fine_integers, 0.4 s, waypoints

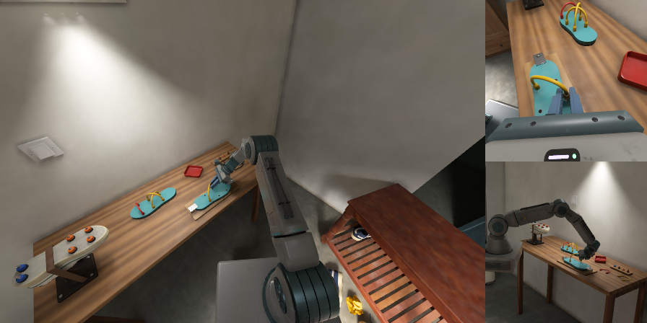R 597 285 71, -26 70 -67, 94 34 -1, 13. Base. Camera 5 145 825, 72 -5 -70, -7 -100 0
59661,28503,7080,-13660,-19481,-6008,1260,0,0,0

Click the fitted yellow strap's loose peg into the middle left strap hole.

59660,28402,5471,-13661,-19472,-6016,4,1,0,-1
